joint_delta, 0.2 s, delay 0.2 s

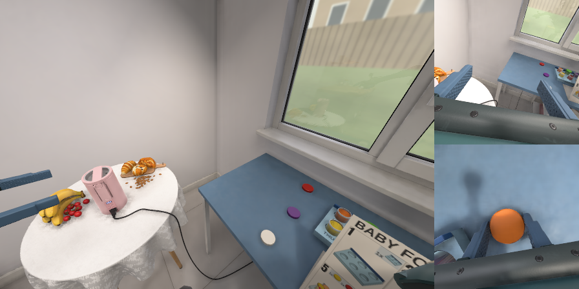R joints 64 99 -127 75 -97 20 74, 140 -744 775, 6 -36 -93, -99 -15 0, 55. L joints 39 107 -57 118 14 37 -111, 417 323 1135, 62 -76 -19, -78 -63 -1, 110. Torso joints 436. Base. Camera 118 -16 1388, 84 -16 -51, -18 -98 0

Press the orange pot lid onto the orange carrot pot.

R505572595569457583464490 L500500500499500500500500 B500500500
